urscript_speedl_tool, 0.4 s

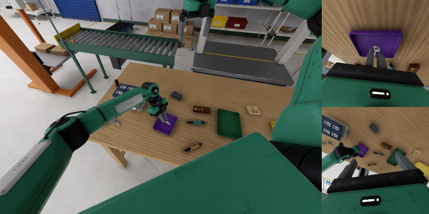R 138 229 578, 0 100 0, 92 0 38, 110. L 18 622 411, 35 90 -25, 59 0 81, 9. Camera 662, 0 78 63, 100 0 0

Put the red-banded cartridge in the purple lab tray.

speedl(in_tool([0.000, 0.000, 0.000, 0.00, 0.00, 0.00]), a=5) # right
rq_move(0) # right
speedl(in_tool([0.006, -0.001, 0.013, 0.00, 0.00, 0.00]), a=5) # left
rq_move(255) # left
